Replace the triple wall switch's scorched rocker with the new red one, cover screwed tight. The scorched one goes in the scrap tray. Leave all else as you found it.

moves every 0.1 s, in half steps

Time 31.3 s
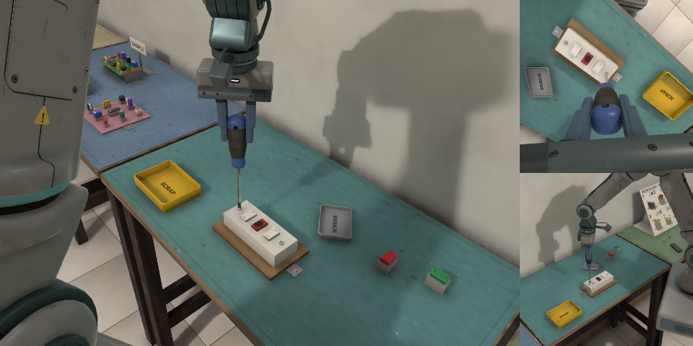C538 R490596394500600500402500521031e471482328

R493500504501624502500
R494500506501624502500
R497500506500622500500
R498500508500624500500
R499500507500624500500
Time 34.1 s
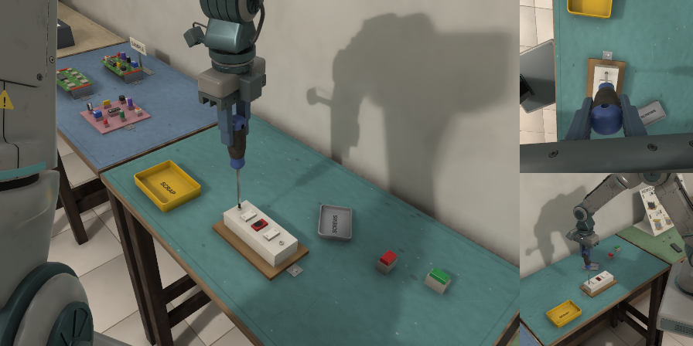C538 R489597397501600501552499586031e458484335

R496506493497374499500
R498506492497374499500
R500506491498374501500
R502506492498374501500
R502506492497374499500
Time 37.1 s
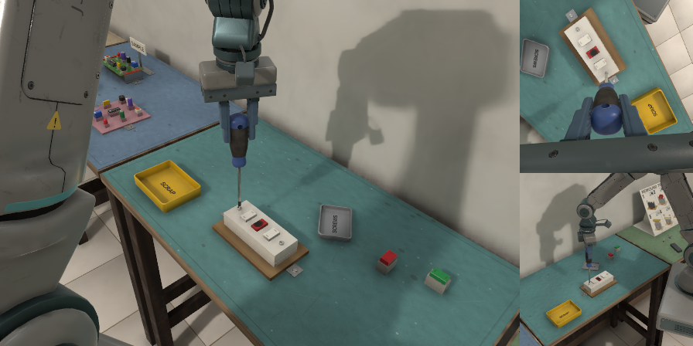C538 R491595394500600500401500487031e476482327

R493500499500624500500
R492500502501624502500
R493500504501624502500
R496500505501624502500
R497500506501624502500
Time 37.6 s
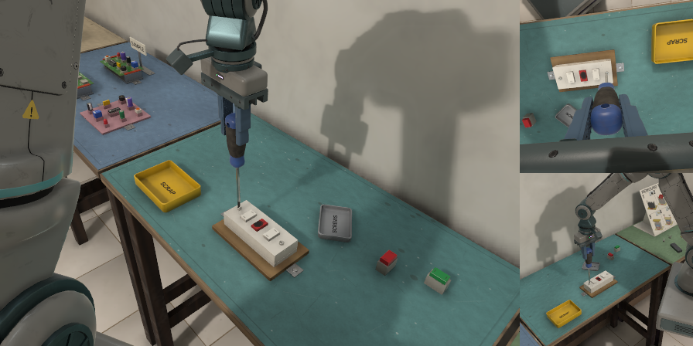C538 R489595395500600500445500584031e468482329

R497500506500624500500
R499500507500624500500
R500500509501624502500
R504500507501624502500
R505500504500622500500
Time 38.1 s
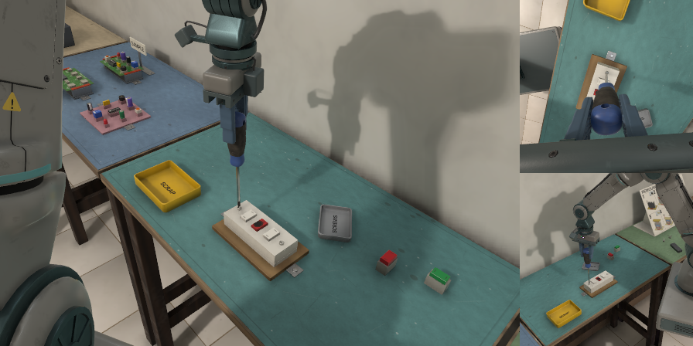C538 R489596397500600500552500586031e461483333

R505500504500622500500
R505500504502616499500e481506510
R504500503502576499500
hold
R500500500500504500500
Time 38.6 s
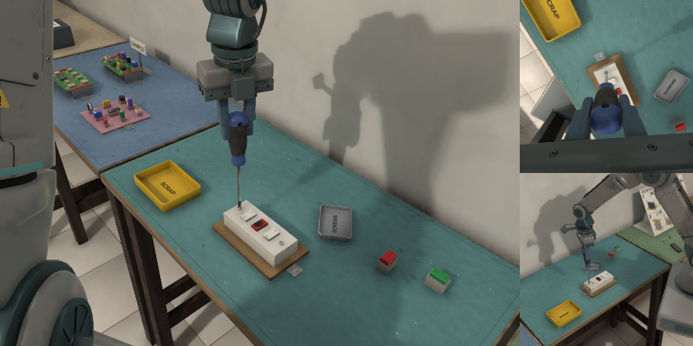C538 R490596398500600500593499536031e457484335

hold
hold
R499506498
R499512498
R500510500
hold
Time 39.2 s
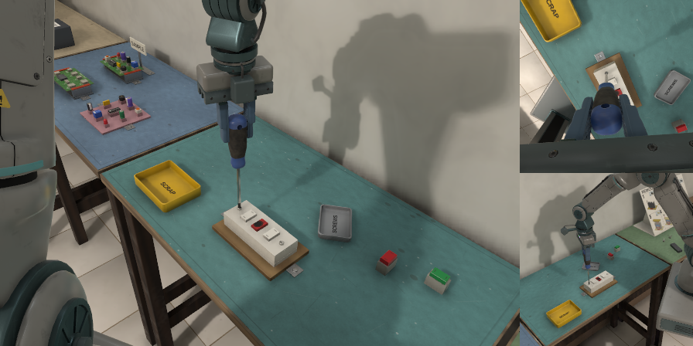C538 R490597398500600500593500536031e457485336

hold
R496506497500452500500
R495506496500402500500
R494506494498376501500
R497506495498374501500
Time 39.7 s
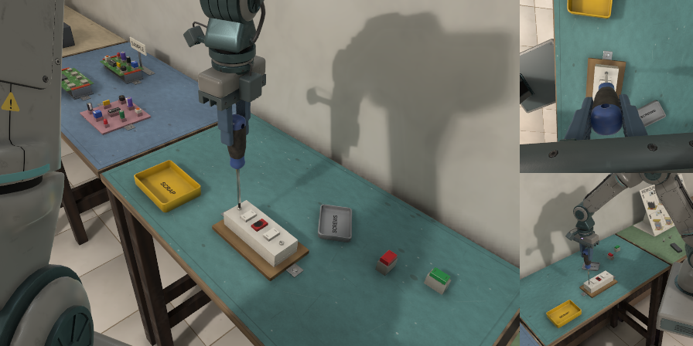C538 R489597397500600500551499586031e460484334

R496506493497374499500
R498506492497374499500
R500506491498374501500
R502506492498374501500
R502506492497374499500
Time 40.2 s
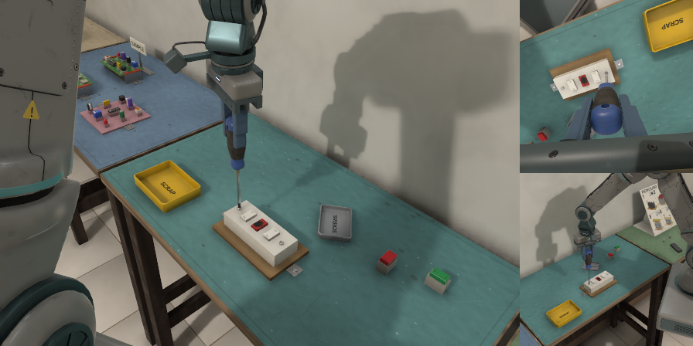C538 R489597395500600501446499584031e468483330

R503506494497374499500
R506506494497374499500
R506506494497374499500
R507506496497374499500
R508506498497374499500
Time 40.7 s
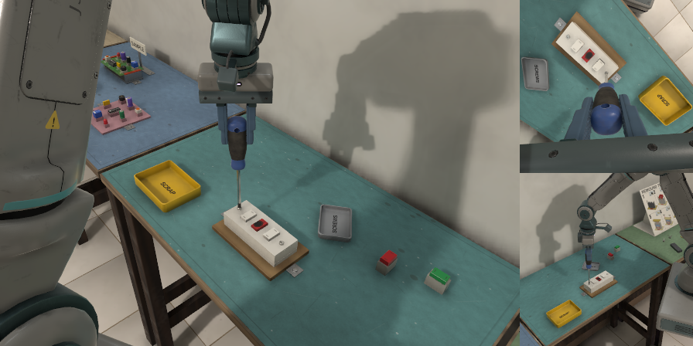C538 R491597395500600501401500488031e475483327

R509506500497374499500
R507506501497374499500
R506506503496374497500
R505506504498374496500
R505506504499374498500
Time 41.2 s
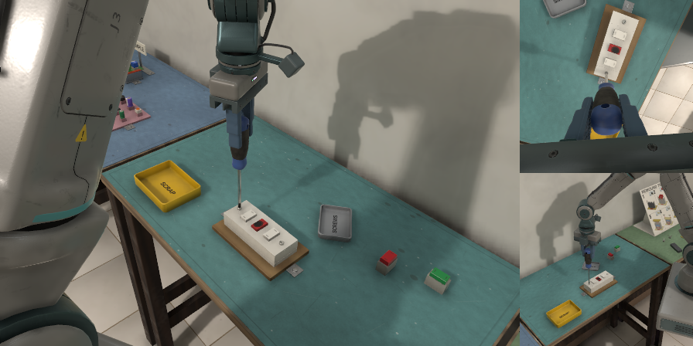C538 R492597396500600501468501405031e484484326

R505506504499374498500e547516495
R501506506497374499500
R501504506499382498500
R499496503499424498500
R500488500500478500500
